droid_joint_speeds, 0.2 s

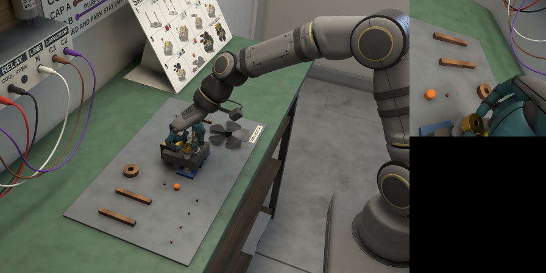R joints 42 26 24 101 31 37 -74, 520 -91 934, -4 1 -100, 87 49 -2, 12, tips 15 22 91, 15 56 92, 6 37 59. Torso joints 531. Base. Camera 296 652 1608, 18 -75 -63, -96 -26 3

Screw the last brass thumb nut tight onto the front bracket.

[0.00, 0.00, 0.00, 0.00, 0.00, 0.00, 0.00, 0.88, -0.039, 0.012, 0.001, 0.041, -0.016, 0.001, 0.000, 0.000, 0.000, 0.000, 0.000, 0.000, 0.00]
